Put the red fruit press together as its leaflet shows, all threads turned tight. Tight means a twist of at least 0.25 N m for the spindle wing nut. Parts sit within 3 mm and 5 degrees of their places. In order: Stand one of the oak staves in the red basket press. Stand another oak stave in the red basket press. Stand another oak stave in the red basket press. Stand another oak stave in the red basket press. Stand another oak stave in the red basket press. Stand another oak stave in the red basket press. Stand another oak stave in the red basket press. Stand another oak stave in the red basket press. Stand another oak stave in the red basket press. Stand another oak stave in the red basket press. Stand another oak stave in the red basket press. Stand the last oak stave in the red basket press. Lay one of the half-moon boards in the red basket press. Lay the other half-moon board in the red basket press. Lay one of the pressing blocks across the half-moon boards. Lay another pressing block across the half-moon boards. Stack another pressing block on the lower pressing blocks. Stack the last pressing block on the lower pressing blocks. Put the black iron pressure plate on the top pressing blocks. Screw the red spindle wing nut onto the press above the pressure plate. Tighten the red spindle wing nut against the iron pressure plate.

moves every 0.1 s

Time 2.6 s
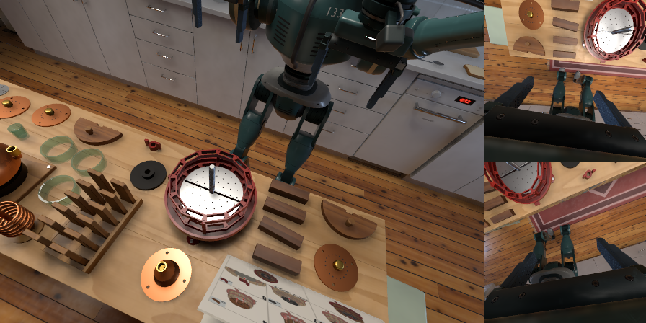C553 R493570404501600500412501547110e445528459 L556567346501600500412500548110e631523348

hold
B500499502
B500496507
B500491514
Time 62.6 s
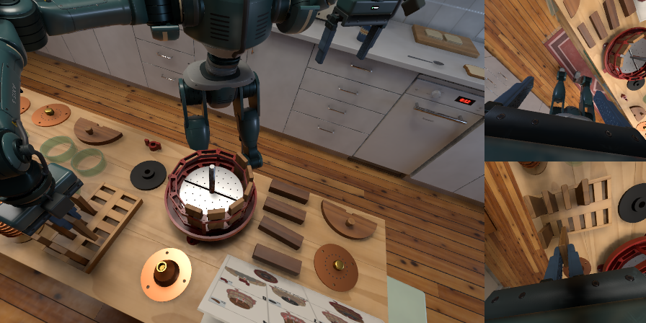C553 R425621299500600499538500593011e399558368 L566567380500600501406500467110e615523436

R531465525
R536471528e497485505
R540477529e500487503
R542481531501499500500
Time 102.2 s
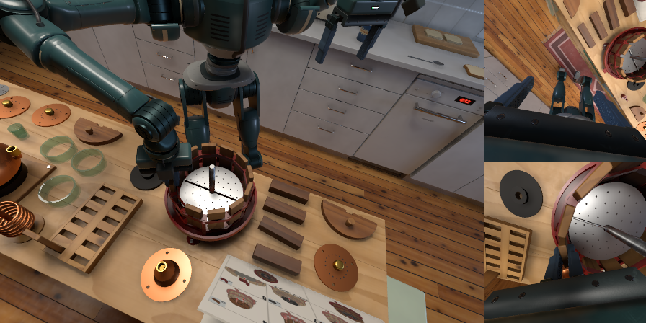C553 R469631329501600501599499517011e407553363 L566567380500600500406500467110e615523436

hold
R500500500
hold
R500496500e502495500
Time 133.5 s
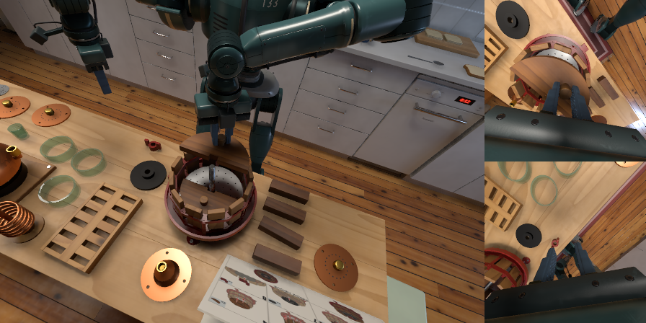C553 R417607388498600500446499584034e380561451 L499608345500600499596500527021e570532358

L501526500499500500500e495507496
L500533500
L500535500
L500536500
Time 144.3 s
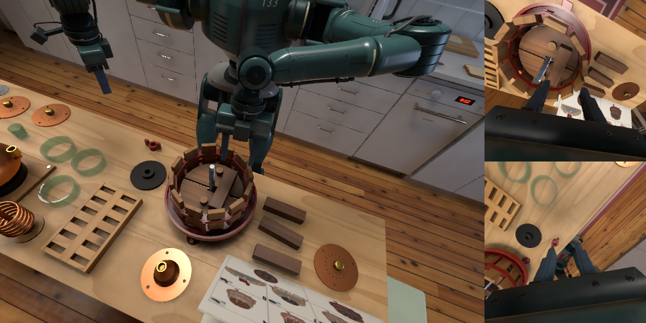C553 R417607388498600500446499584034e380560451 L511611334496598478599501487055e587545355

L548512491500467500500e527499509
L548523492500466500500e525505508
L544530493501465500500
L539537494501465500500
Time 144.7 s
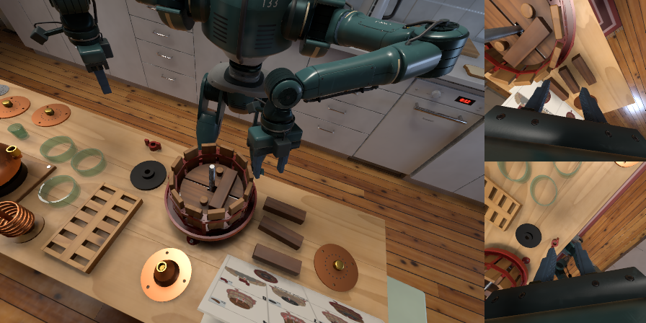C553 R417607388498600500446499584034e380561451 L529617330506598479595501531055e599547358

L533541495500466499500
L528545497500466499500
L521546498500467500500
L514545499500469500500
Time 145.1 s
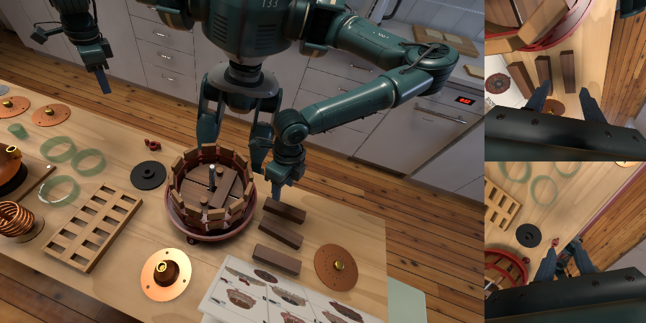C553 R417607388498600500446499584034e380561451 L544639328517598487562500579055e601557357

L508537500500476500500e493518495
L504525500500484500500e495511497
L501513500500491501500e496506498
L500505500500496500500
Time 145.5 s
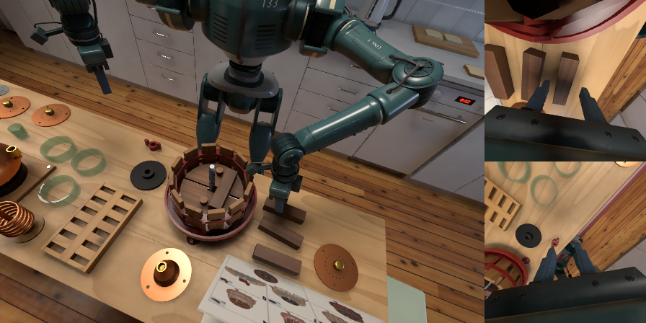C553 R417607388498600500446499584034e380561451 L546650328519598492538500592055e599563356

hold
hold
hold
L499505500
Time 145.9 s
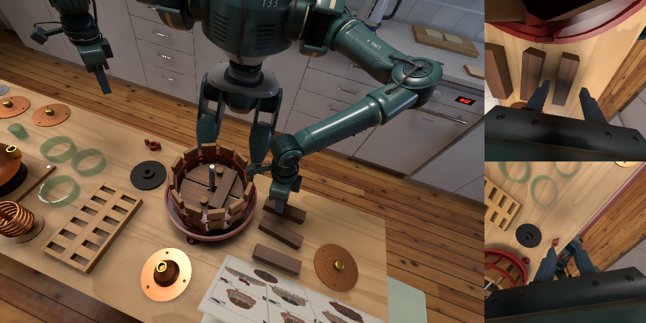C553 R417607388498600500446499584034e380561451 L546651328520598492537500593055e598563356

L497510500
L497518501500501501500
L498522500
L500519500
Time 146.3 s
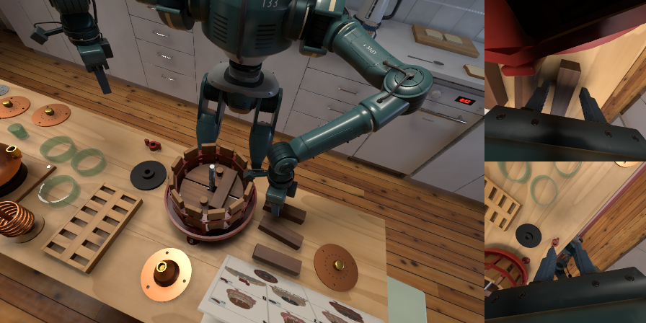C553 R417607388498600500446499584034e380561451 L545659328519598492538500592055e597567355

L500512500500500500460
L500507500500500500460
L499503500500500500460
L499501500500500500460
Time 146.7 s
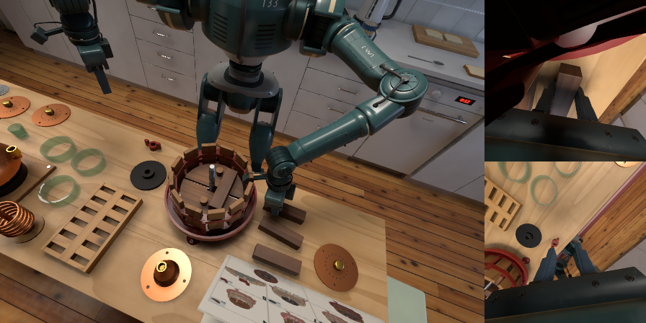C553 R417607388498600500446499584034e380561451 L545661328519598492538500592034e596569355

L500500500500500500465
hold
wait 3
L500493500
L500484500
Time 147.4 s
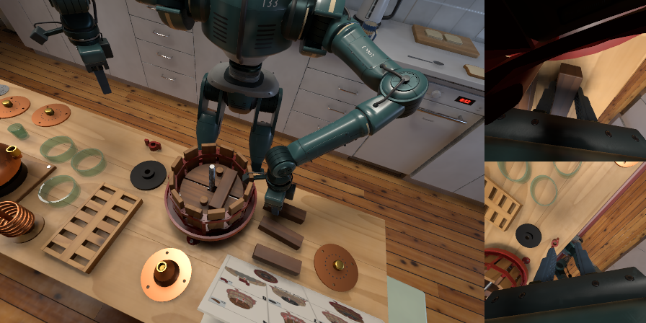C553 R417607388498600500446499584034e380561451 L545661328519598492538500592034e596569355

L500470499500502500500
L499458500500506500500
L496451501500514500500e508471505
L492448501500522500500
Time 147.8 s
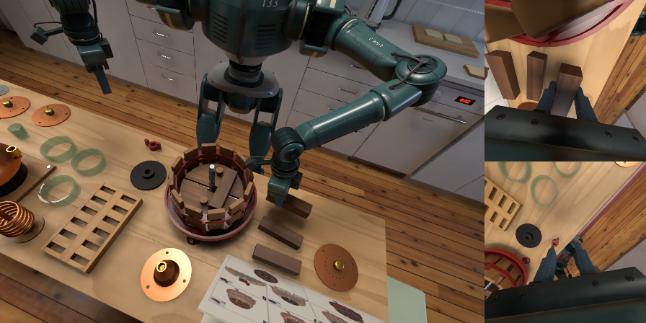C553 R417607388498600500446499584034e380561451 L544644328517598490548501588033e600559357

L486448502500525499500
L480449504500526499500
L474452505500526500500
L468455507500526500500
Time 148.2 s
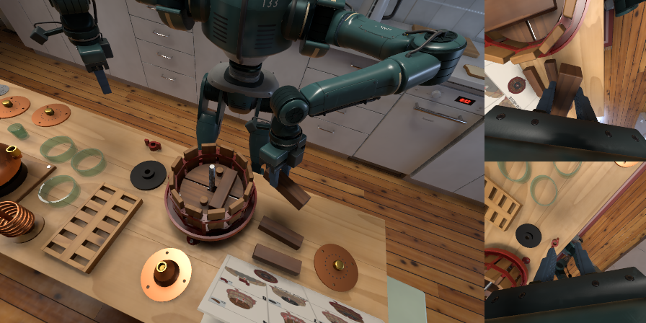C553 R417607388498600500446499584034e380561451 L536622330513598484578501563034e600549358

L463460508500526500500
L459465509500527500500e475481496
L455471509500526500500
L451477510500526500500
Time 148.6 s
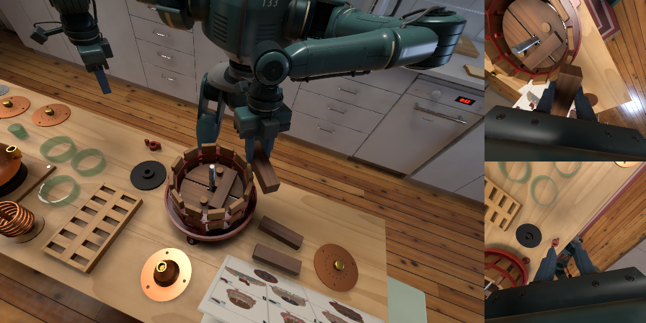C553 R417607388498600500446499584034e380560451 L518606334505598480596500527034e589541357

L449485511500526500500
L448493512500526500500
L450507512500525500500
L456520510499524501500
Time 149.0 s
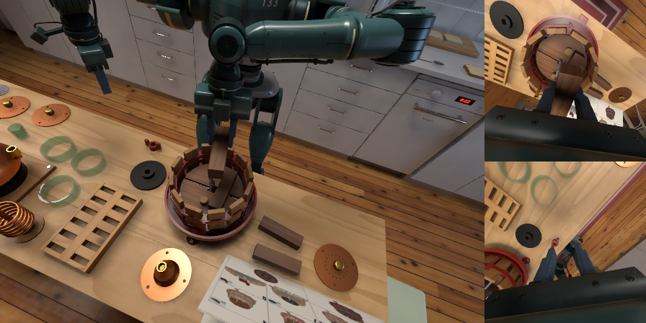C553 R417607388498600500446499584034e380560451 L496603340498598480599499488033e572541354

L471535506499521501500
L485547503500516501500
L495550500500509501500e494523495
L499545499
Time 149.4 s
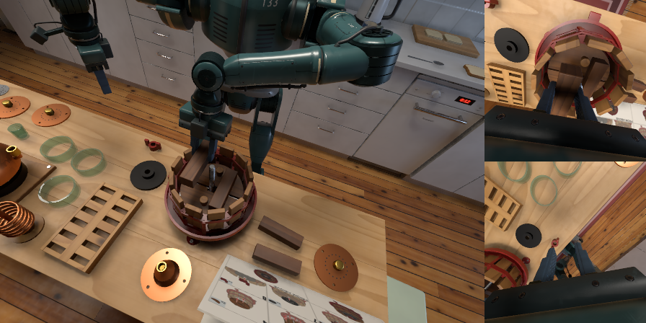C553 R417607388498600500446499584034e380560451 L487622342492598481593500464033e565551352

L501533500
L501521500
L501510500
hold
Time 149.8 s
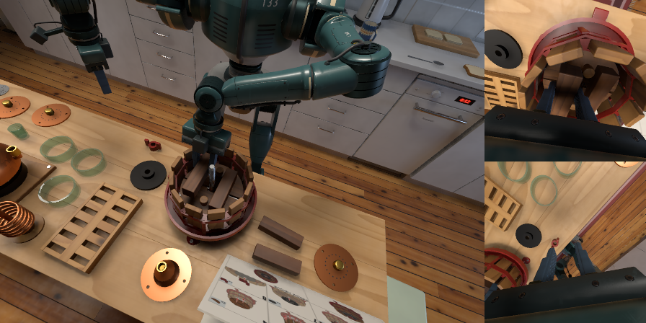C553 R417607388498600500446499584034e380560451 L487632342492598481593501464033e564556351

hold
L500499500
L500500500
L500504499500499499500
L500509499
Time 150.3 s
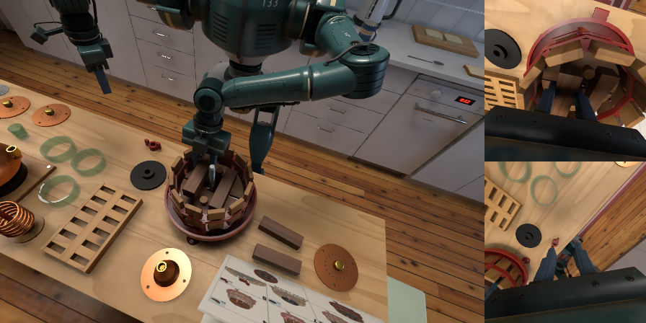C553 R417607388498600500446499584034e380560451 L487633341493598481594500465033e564556351

L500514499
L500516499
L500514500
L500510500
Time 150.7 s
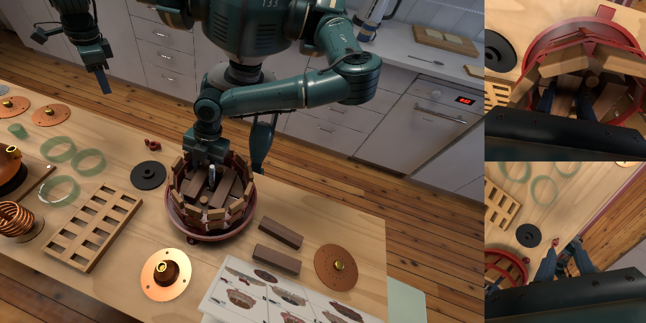C553 R417607388498600500446499584034e380560451 L487639341493598481594500465033e563560351

L500505500
hold
hold
L500502500500500500510
L500502500500500500509
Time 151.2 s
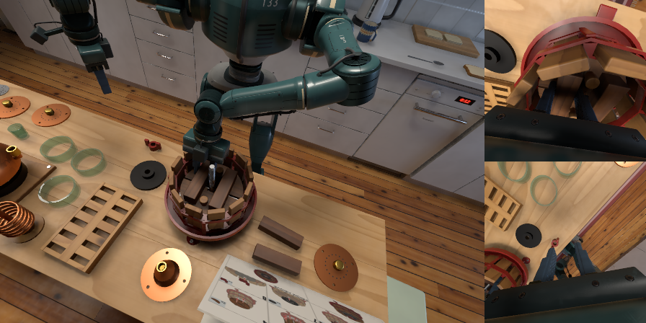C553 R417607388498600500446499584034e380560451 L487640341493598481594500465038e563561351

hold
hold
L500496501
L500490500
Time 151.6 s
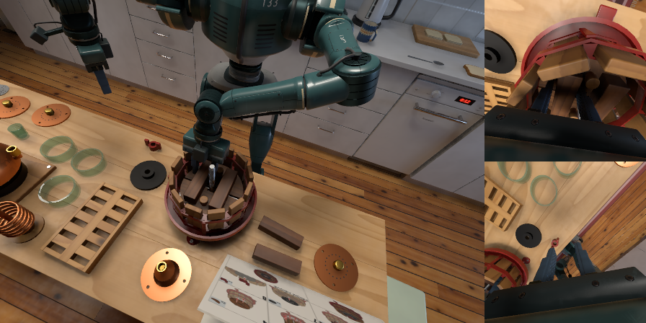C553 R417607388498600500446499584034e380560451 L487639341493598481594500465042e563561351

L500479499500496500512
L502466499500491500500
L506457498500485500500
L512452494500480500500
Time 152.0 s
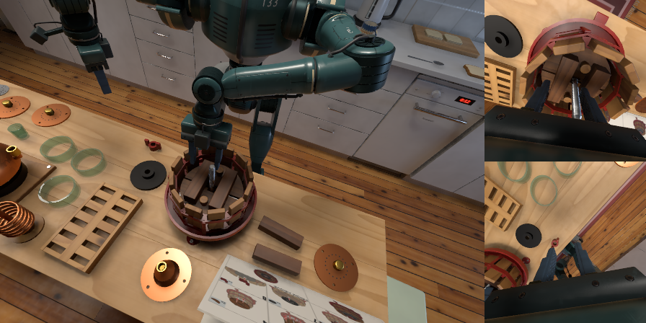C553 R417607388498600500446499584034e380560451 L489626341495598480597500477054e564553351

L521455489500477500500
L531463484500476499500e521476506
L539475479500476499500
L544488476500476500500
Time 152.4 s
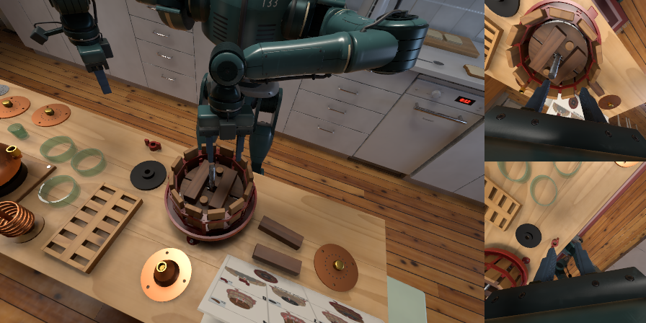C553 R417607388498600500446499584034e380561451 L503609332504598479598500517054e574544353

L546500475501477500500
L546510475501477500500
L544518476500476500500
L542523477500476500500
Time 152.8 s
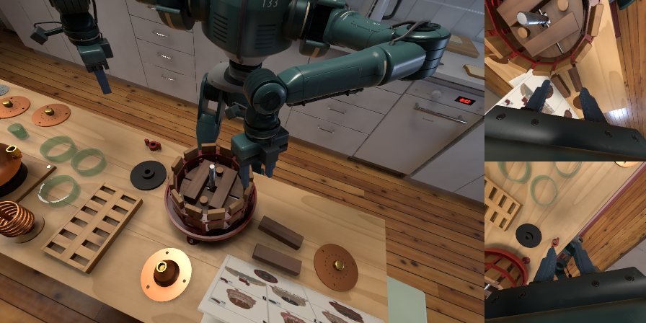C553 R417607388498600500446499584034e380561451 L523615321510598483586500551054e586546355

L540529479500477499500
L536534481500477499500
L531539483499476500500
L525544487500476500500e502518498
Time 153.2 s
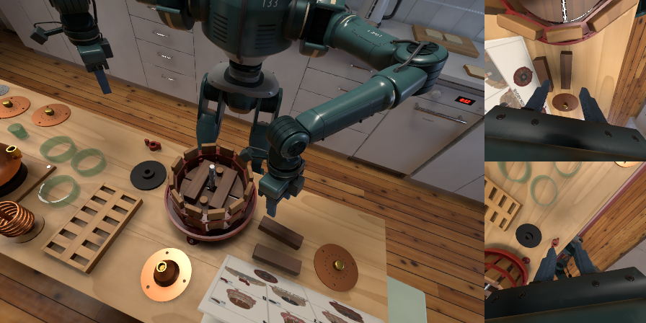C553 R417607388498600500446499584034e380561451 L538630313516598488562500578054e592554355

L517546491500481500500e496521496
L508545496499488500500e494522496
L502537499499494500500
L500525500
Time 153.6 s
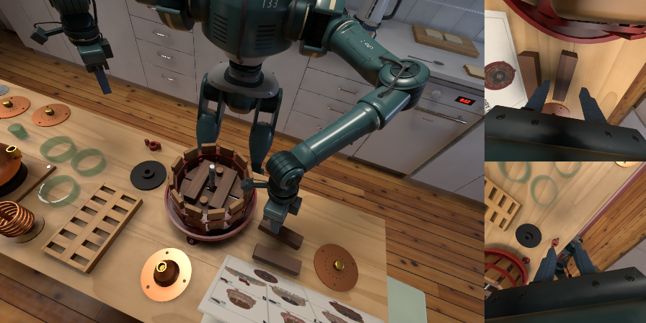C553 R417607388498600500446499584034e380561451 L541647311518598490549500587054e590563353

L500513500
L500505500500500500500
hold
hold
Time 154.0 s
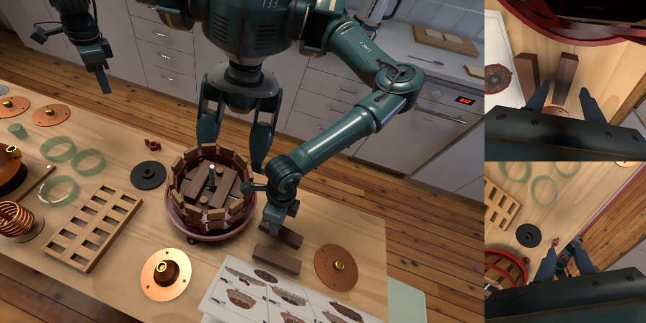C553 R417607388498600500446499584034e380561451 L541650311518598490548500588054e589565353

L499505500
L497511499
L497519499
L498524499
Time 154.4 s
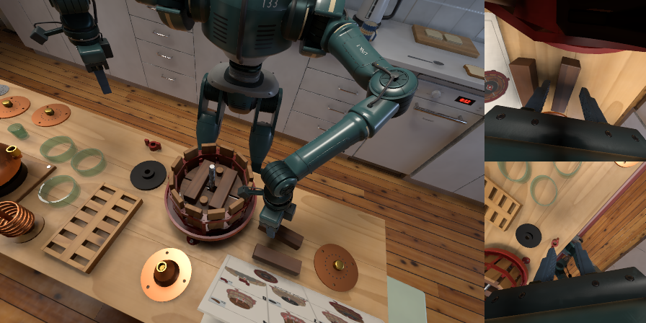C553 R417607388498600500446499584034e380561451 L540656311518598490548500587054e588568352

L499521500
L500513500499500500460
L500507500499500500460
L500503500500500500460
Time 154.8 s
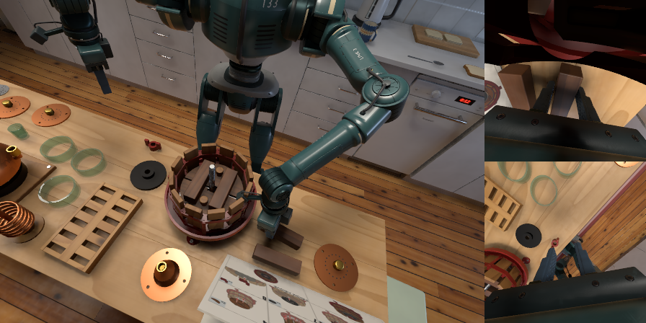C553 R417607388498600500446499584034e380561451 L540662311518598490549500587035e586572352

L500501500500500500461
hold
hold
L500494500
L500486500
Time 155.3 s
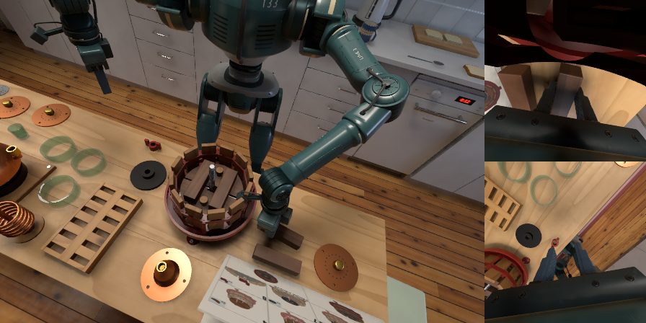C553 R417607388498600500446499584034e380561451 L540661311518598490549500587034e586571352

L500473500
L499463501
L500454500
L499450500
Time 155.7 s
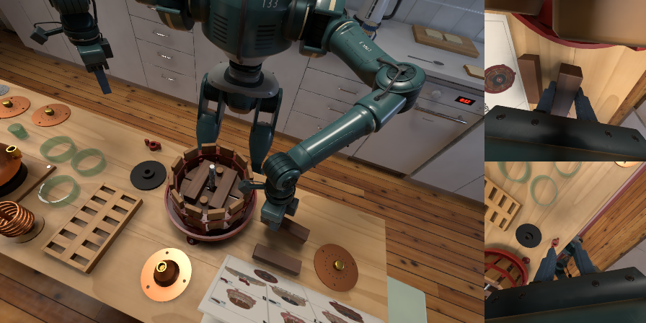C553 R417607388498600500446499584034e380561451 L540649311518598490549500587034e590563353

L495451501501499500500e503474503
L489453503e497474502
L480456506500498500500
L472460508500497499500
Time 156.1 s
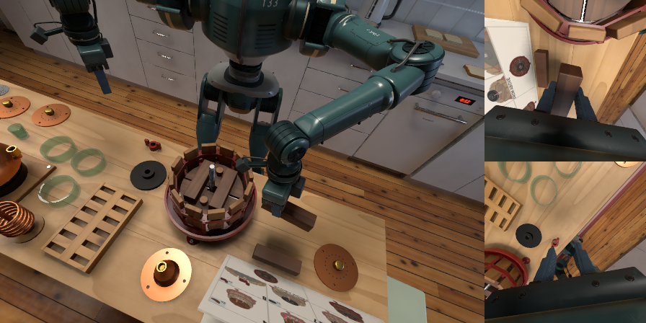C553 R417607388498600500446499584034e380560451 L537628312518598490547500588033e589553354

L465464509
L462468510500498500500
L460471510500497500500
L458474511500497500500
